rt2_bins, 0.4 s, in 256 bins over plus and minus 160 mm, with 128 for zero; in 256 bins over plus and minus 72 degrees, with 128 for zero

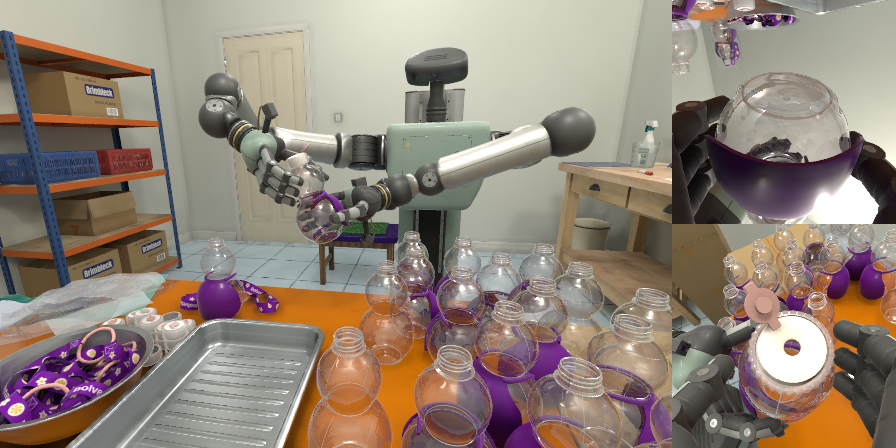R 619 -266 982, 19 83 -52, 94 -31 -16, 77, tips 0 -49 145, 23 45 146, 0 46 147, -23 46 146. L 608 -243 913, 80 -60 -10, 61 78 14, 87, tips 0 53 144, 23 -47 146, 0 -51 147, -23 -46 146. Camera 1229 -74 1061, -95 -21 -25, -21 98 -2

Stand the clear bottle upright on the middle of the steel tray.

0 128 129 128 128 128 128 121 128 131 128 128 123 128 128 123 128 128 123 128 128 128 128 128 128 128 109 128 128 128 128 128 128 128 128 128 128 128 128
